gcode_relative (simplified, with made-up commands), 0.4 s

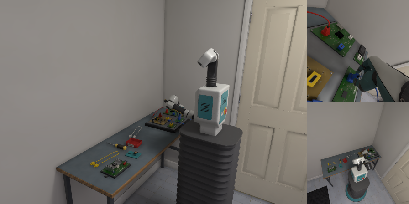R 449 -496 86, -13 -5 -99, 0 -100 5, 5, tips 14 33 124, 15 62 125, 6 46 62, -10 43 56, -22 42 51. Base. Camera -447 1356 888, 52 -80 -31, -84 -55 1

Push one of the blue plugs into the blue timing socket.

G91 G1 X0.1 Y0.2 Z0.5 A0.3 B-0.2 C-0.1 S0.0
